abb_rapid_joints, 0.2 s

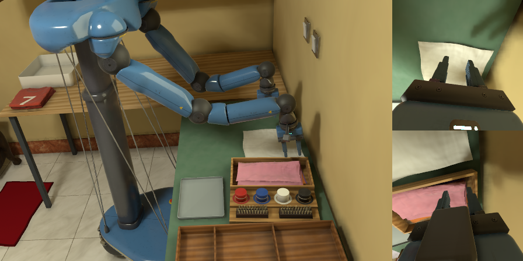R joints -6 46 54 0 -91 -89, 715 -153 871, 15 1 -99, 99 8 15, 42. L joints -10 32 80 -1 -109 -76, 618 122 878, 6 0 -100, 100 8 6, 42. Torso joints 639. Base. Camera 634 -1410 1798, -19 82 -54, 98 17 -9
T_ROB_R: MoveAbsJ [-5.6,45.5,54.1,-0.1,-90.9,-88.8], vmax, fine, tool0;
T_ROB_R: g_MoveTo 42.0;
T_ROB_L: MoveAbsJ [-10.1,32.4,79.6,-0.6,-108.7,-75.8], vmax, fine, tool0;
T_ROB_L: g_MoveTo 42.2;
Set_torso [639.2];
Set_base [0.0,0.0,0.0];

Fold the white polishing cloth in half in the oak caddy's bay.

T_ROB_R: MoveAbsJ [-8.3,44.3,58.0,-0.3,-96.0,-86.7], vmax, fine, tool0;
T_ROB_L: MoveAbsJ [-10.3,33.4,77.5,-0.4,-108.6,-74.5], vmax, fine, tool0;
Set_base [0.0,-0.1,0.0];
